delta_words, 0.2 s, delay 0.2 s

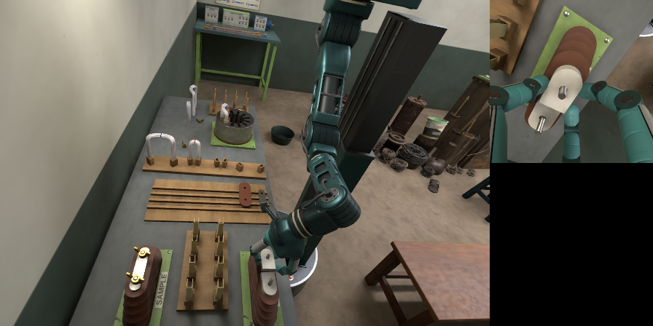R 166 573 314, -3 100 3, 100 3 7, 33, tips 0 -38 154, 16 9 153, -16 9 152. Base. Camera 699, 10 64 76, 99 -16 0

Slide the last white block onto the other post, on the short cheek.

R down 11 close 15t500505499i498499499m502499499 B500500500
